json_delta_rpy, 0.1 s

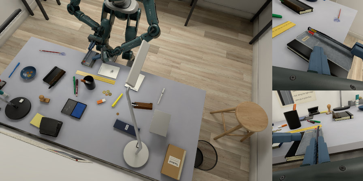R 444 -75 35, 100 -3 -1, -3 -100 3, 5. L 517 -11 29, 40 -85 -34, -91 -42 -2, 0. Base. Camera 1161 492 1111, -41 -8 -91, -31 95 5

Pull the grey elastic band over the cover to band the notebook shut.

{"right": {"position": {"x": 0.0, "y": -0.6, "z": 2.5}, "grip": 0.00}}
